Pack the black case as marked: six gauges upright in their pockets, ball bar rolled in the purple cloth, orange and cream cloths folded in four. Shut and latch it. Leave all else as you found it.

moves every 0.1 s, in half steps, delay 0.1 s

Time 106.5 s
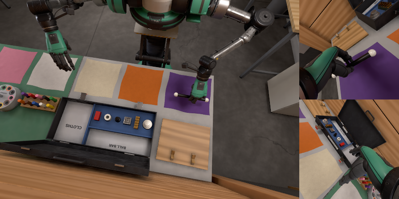C569 R408655363500600499527499404096t515488623i521606624m504606625r487607622l472604602e389652456 L562701331500600500519500598012t516467624i524441626m506440625r490457556l478458551e636639404

L470498491 B494515500
L468500493 B494515499
L470498493 B493516500
L470498493 B493516500
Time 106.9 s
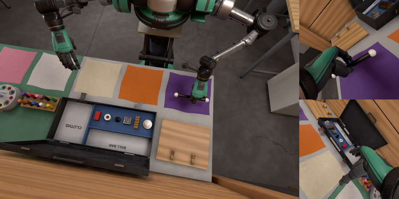C569 R414655365500600500527499404096t515488623i521606624m504606625r487607622l472604602e395652457 L562701330500600500519500598012t516467624i524441626m506440625r490457556l478458551e639641399

L468498491 B493516500
L468498491 B493516499
L466498491 B493517499
L466498491 B493517499
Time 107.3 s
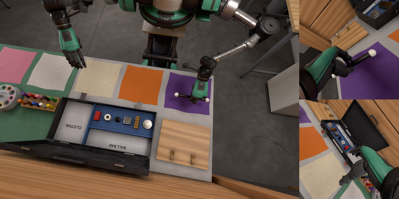C569 R421655367500600500527499404096t515488623i521606624m504606625r487607622l472604602e402652459 L562701330500600500519500598012t516467624i524441626m506440625r490457556l478458551e643644395

L466498491i496518492 B493517500
L466498491 B492517500
L464498491 B492517500
L464498491 B492517499
